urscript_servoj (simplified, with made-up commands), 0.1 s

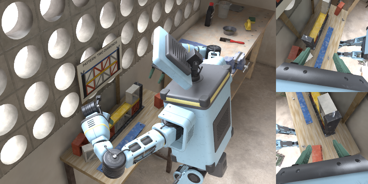R joints 71 75 -60 113 -75 68 -50, 419 -305 221, 12 52 -84, 99 -17 4, 71. L joints 101 77 -79 116 -63 72 -43, 402 282 313, 9 -57 -82, -99 -16 0, 76. Torso joints 494. Base. Camera -373 1205 1453, 41 -67 -62, -85 -53 1
right: servoj([1.2367, 1.3099, -1.0433, 1.9651, -1.3117, 1.1882, -0.8688])
right: rq_move(91)
left: servoj([1.7569, 1.3423, -1.3738, 2.0269, -1.1041, 1.2544, -0.7566])
left: rq_move(78)
set_torso([0.494])
set_base([0.000, 0.000, 0.0000])

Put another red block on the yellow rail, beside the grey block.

right: servoj([1.1276, 1.4217, -1.0792, 2.0250, -1.3272, 1.0693, -0.9048])
left: servoj([1.7576, 1.3417, -1.3737, 2.0262, -1.1047, 1.2553, -0.7562])
